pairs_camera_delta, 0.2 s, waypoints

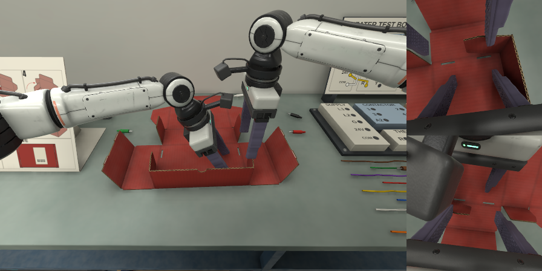R 118 13 504, 0 75 66, -2 -66 75, 89. L 65 76 537, 47 65 60, 2 67 -74, 75. Base. Head 0 42. Camera 434, 0 -74 -67

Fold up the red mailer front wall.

R: position x=+1 y=+1 z=+5 rotation rx=+0.8 ry=+0.0 rz=+0.0 grip=-1 | L: position x=+0 y=+12 z=+6 rotation rx=-0.3 ry=-0.2 rz=+0.9 grip=+1 | base forward=+0 left=+0 turn_left=+0.0
